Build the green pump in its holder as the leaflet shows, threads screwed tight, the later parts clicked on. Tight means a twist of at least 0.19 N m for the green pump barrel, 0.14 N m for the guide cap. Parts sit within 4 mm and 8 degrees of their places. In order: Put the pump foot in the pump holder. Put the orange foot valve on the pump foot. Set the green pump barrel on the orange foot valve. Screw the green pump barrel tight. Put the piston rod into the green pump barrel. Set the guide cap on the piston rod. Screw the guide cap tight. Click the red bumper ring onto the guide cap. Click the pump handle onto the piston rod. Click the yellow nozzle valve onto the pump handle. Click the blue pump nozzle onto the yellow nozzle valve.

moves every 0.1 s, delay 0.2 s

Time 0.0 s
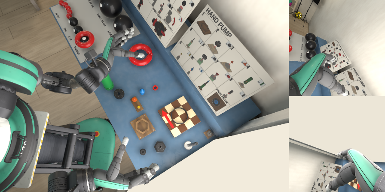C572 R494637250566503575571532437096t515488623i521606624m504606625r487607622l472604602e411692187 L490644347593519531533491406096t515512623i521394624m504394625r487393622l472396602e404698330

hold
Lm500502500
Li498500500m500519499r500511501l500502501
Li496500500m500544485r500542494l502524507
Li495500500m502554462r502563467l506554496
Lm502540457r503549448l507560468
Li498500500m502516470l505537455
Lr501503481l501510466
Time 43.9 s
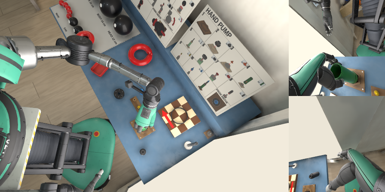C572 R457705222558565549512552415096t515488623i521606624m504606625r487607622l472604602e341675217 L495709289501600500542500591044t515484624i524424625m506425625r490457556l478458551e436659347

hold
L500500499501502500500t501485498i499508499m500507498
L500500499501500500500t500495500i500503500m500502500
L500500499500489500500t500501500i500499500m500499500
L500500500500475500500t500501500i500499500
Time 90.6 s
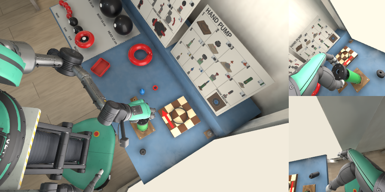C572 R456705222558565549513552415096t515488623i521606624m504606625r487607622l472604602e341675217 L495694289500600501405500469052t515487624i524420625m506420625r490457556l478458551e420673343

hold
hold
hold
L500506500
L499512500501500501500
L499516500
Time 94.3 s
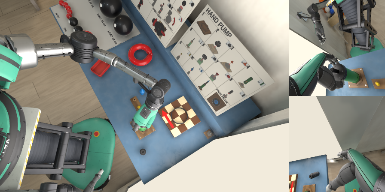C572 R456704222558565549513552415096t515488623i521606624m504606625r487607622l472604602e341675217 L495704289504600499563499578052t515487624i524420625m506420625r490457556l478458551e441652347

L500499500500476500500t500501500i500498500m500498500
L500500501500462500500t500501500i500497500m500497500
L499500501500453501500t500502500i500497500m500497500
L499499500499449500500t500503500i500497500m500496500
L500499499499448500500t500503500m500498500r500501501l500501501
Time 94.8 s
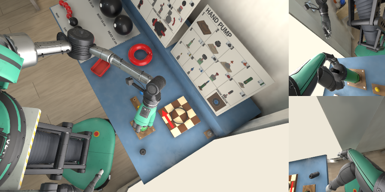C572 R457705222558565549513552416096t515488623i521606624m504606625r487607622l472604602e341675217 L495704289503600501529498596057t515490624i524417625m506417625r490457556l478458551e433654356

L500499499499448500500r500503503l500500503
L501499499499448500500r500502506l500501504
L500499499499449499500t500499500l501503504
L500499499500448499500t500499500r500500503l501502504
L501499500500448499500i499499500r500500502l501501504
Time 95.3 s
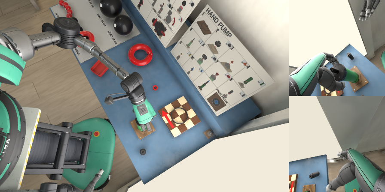C572 R456704222558565549513552415096t515488623i521606624m504606625r487607622l472604602e341675217 L495703289500600502442499581063t515493624i524415625m506415625r490460560l478459555e420655365

L502499500500448499500r500500502
L502500500500448499500r500500502
L501500499500447499500r500500502l500500501
L500499499501447499500r500500502
L500499500501448500500
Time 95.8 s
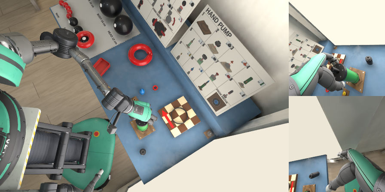C572 R456704222558565549513552415096t515488623i521606624m504606625r487607622l472604602e341675217 L495704289500600500400500503063t515492624i523414625m506415625r490460564l479461559e417669353

L500499500501448500500
L500499500501449500500
L500499499501457500500e506511446
L500499499501468500500e490514438
L498501500501482501500e486511453
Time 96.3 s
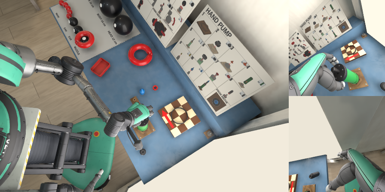C572 R456704222558565549512552415096t515488623i521606624m504606625r487607622l472604602e341675217 L495704289501600499436500423062t515492624i523414625m506415625r490460566l479461560e421677327

L497501500501493501500
hold
hold
L500500500500499500500t500497500i500503500m500503500
L499499500500498500500t500495500i500506500m500505500
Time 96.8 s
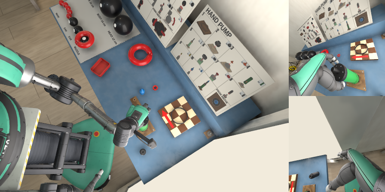C572 R456704222558565549513552415096t515488623i521606624m504606625r487607622l472604602e341675217 L495704289501600500455500411062t515492624i523414625m506415625r490460566l479461560e418680315

Lm500505500
Lt500496500i500505500m500504500
L500500500t500494500i500502500m500502500
L500500500500502500500t501482498i500508500m500507499r500499498l500499498
L500500499500512500500t502470494i499513498m500513497r500500497l501500497
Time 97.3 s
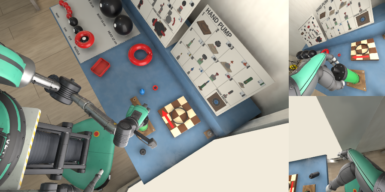C572 R456705222558565549513552415096t515488623i521606624m504606625r487607622l472604602e341675217 L495704289501600500456500410055t515489625i523419625m506419625r490460566l479461560e418680314

L500500500500524500500t502469493i499516498m499515496r500500497l501500497
L501501500500537500500i498517497m499517496r500500497l501500497
L501501500500546500500t501474495i499515498m500515497r500500497
L500501500500551500500t501477496i499513499m500512498r500500497l500500498
L500501500500552500500t501481497i499510499m500510498r500500497l500500498
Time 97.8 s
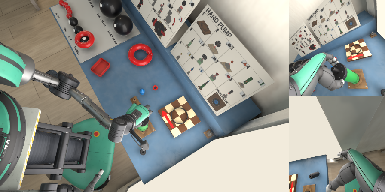C572 R456705222558565549513552416096t515488623i521606624m504606625r487607622l472604602e341675217 L495704289500600500425500434051t516486624i524420625m506420625r490460562l479461556e413681327

L500502500500552500500t500485498i499508499m500508498l500500498
L500501500499552500500t500488499i499507500m501507499r500499498l500499498
L500501500499552501500t500489499m501506499
L499501500499551501500t500486499r499499498l500499499
L499502500499551501500t500483498i499508499m500508499r499499499l500499499
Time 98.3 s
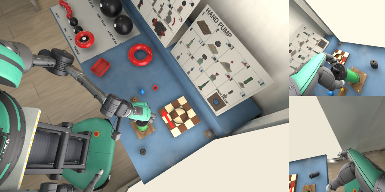C572 R456704222558565549513552416096t515488623i521606624m504606625r487607622l472604602e341675217 L495703289500600501402500520052t515488625i524420626m506420625r491459558l479460553e410673351

L499502500499552501500
L500502501499552501500t501483498r500498499l500499499
L500502501499551501500
L500502501499552501500m500508498
L499501500499552501500
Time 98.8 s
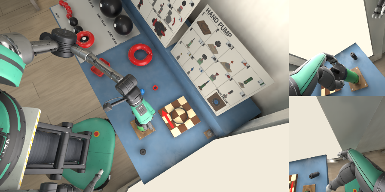C572 R456704222558565549513552415096t515488623i521606624m504606625r487607622l472604602e341675217 L495704288501600501455499590052t515488625i523420625m506420625r490457556l478458551e421662359

L499501500500552501500
L500501500500551501500
L500501500500543501500
L500501500500533501500
L499501500501519501500
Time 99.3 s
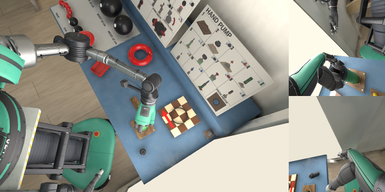C572 R456704222558565549512552415096t515488623i521606624m504606625r487607622l472604602e341675217 L495704289501600500542500591052t515488625i523420625m506420625r490457556l478458551e437657347

hold
hold
hold
L500500500500501500500t501491499i500504499m500504499
L500500500500499500500t500501500i500501500m500501500
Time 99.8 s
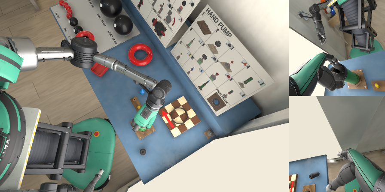C572 R456704222558565549513552415096t515488623i521606624m504606625r487607622l472604602e341675217 L495704289500600500562500579052t515488625i523420625m506420625r490457556l478458551e441656344

L500500500500489500500i500499500m500499500
L500500500500476500500t500501500i500498500m500498500
L500500500500462500500t500501500i500497500m500497500
L500500501500453500500t500502500i500497500m500497500
L500500501499449500500t500504500i500496500m500496500
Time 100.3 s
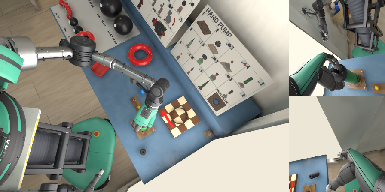C572 R457705222558565549513552416096t515488623i521606624m504606625r487607622l472604602e341675217 L495704289500600500543499590056t515490624i523418625m506418625r490457556l478458551e435658349

L500499500499448500500t500502500r500501502l500501501
L500499499500448499500r500503503l500502504
L500499499500448499500r500502506l501503504
L500499499499448499500r500500504l501501505e474513503
L501499499499448499500t500499500r500500503
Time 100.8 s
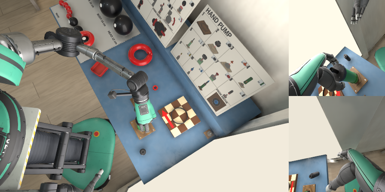C572 R456704222558565549513552415096t515488623i521606624m504606625r487607622l472604602e341675217 L495704289500600501456499590063t515493624i523414625m506414625r490459559l478460553e419661361

L501500499500448499500r500500502l500500503
L501499500501448500500r500500502
L501499500501447500500r500500502l500500502
L501500500501447500500r500500502
L500500499501448499500
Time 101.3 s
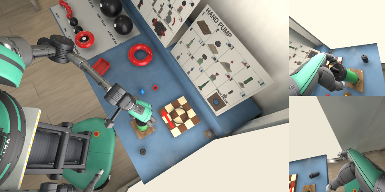C572 R456704222558565549513552415096t515488623i521606624m504606625r487607622l472604602e341675217 L495704289499600499402500520063t515492624i523414625m506414625r490459564l478461558e411673350

L500499499501448500500r500501501
L499499500501448500500
L499499500502449500500r500500501
L499499499502457501500
L500499499501467501500
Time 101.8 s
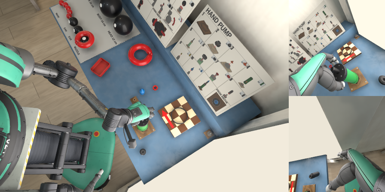C572 R456704222558565549513552415096t515488623i521606624m504606625r487607622l472604602e341675217 L495704289501600498425500434063t515492624i523414625m506414625r490460566l478461559e415681324

L500500500501482501500
L500500500501493500500
hold
hold
L500499500500499500500t500498500i500503500m500503500
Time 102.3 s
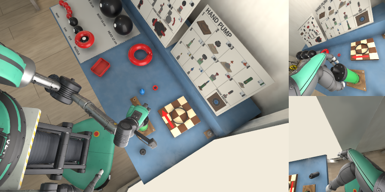C572 R456705222558565549513552415096t515488623i521606624m504606625r487607622l472604602e341675217 L495704289500600500456500410063t515492624i523414625m506414625r490460566l478461559e418680315

Lt500495500i500505500m500505500e498500495
L500500500500499500500i500505500m500505500
Lt500496500i500505500m500505500
Lt500499500i500501500m500501500
L500500500500502500500t501488499i500505500m500505499r500500498l501500499
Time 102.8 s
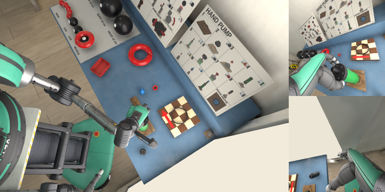C572 R456704222558565549513552415096t515488623i521606624m504606625r487607622l472604602e341675217 L495704289501600500458500409055t515489625i524418625m506419625r490460566l478461559e417680313

L500500500500512500500t502475496i499511499m500510498r500500497l501500497
L500500500500525500500t502468493i499516498m500514496r500500497
L500501500500538500500t502471494r500500497l501500497
L501501500500546500500t501473495m499515497r500500497
L501501500500550500500t501476496i499515498m499513498r500500497l500500498
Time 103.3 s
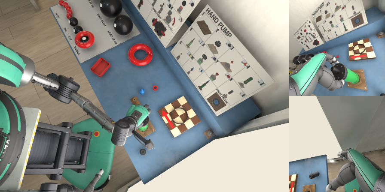C572 R456705222558565549513552416096t515488623i521606624m504606625r487607622l472604602e341675217 L495704289500600500437500422051t515486624i524419625m506420625r490460563l479461557e414681322

L501501500499551500500t501479496i499512498m500510498r500500497l500500498e490489553
L500501500499552501500t501483498i499509499m500508499l500500498
L500501500499552501500t501487499i499507500m500506499r500499497l500499498
L499501499499552500500t501488499m500505499l500499498
L499501500499551500500t501488499i499507499
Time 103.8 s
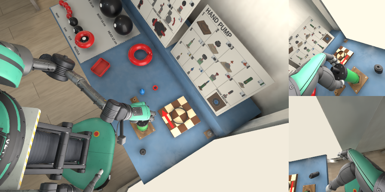C572 R456705222558565549513552416096t515488623i521606624m504606625r487607622l472604602e341675217 L495704289500600501400500491051t515487624i524420625m506421625r491460559l479461554e410677342

L499502500499551500500t501487499r499499499l500499499
L500502500499551501500t501486498m500506499
L500501501499552501500t501484498i499508499m500507499r499499499l500499499
L500501501499552501500t501482498i499509500r500499499
L500501500499552501500i500510499
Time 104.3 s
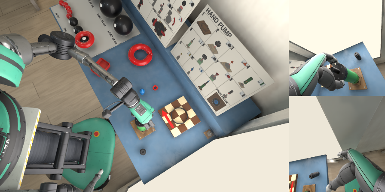C572 R456704222558565549513552415096t515488623i521606624m504606625r487607622l472604602e341675217 L495704288501600501439499579052t515488624i523420625m506421625r490458557l478459551e418663360

L500501500499552501500m500508498r500499499
L499501500500552501500
L499501500500550501500i499509499r500499500
L500501500500543501500t500483498m500507499
L500500500500533501500
